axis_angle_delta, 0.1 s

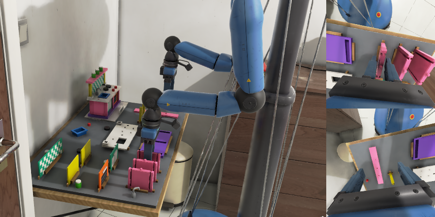R 327 -259 916, 0 0 -100, 0 100 0, 94. L 307 214 839, 1 0 -100, -1 100 0, 26. Base. Camera 76 1354 1536, 15 -90 -40, -98 -20 7

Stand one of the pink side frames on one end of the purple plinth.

right position: 0.0 0.0 0.0
left position: 0.0 0.0 0.0; gripper: 0.0
